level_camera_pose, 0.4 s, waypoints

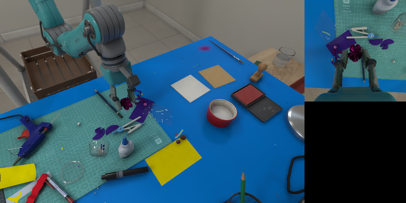R -72 439 375, 13 98 -15, -78 1 -62, 38. Camera 510, 2 76 65, 100 -3 0
R482610344513598485422501438038

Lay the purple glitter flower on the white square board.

R517610364508599494420503440036
